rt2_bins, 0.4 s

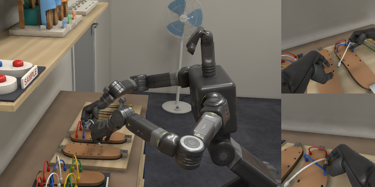R 610 21 57, 16 53 -83, 96 -29 0, 5, tips 16 33 124, 16 61 125, 7 45 63, -10 43 56, -22 42 51. L 535 203 87, -7 -46 -88, -99 15 0, 10, tips 15 -29 124, 15 -65 125, 7 -44 74, -10 -40 66, -21 -39 59. Base. Camera 469 1746 911, -6 -93 -37, -100 5 3

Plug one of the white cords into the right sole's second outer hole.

0 127 129 138 91 139 127 235 127 128 128 128 128 128 128 127 131 127 127 130 128 127 129 128 128 128 128 128 128 229 128 128 128 128 128 128 128 128 128 128 128 128 128 128 128 128 128 128
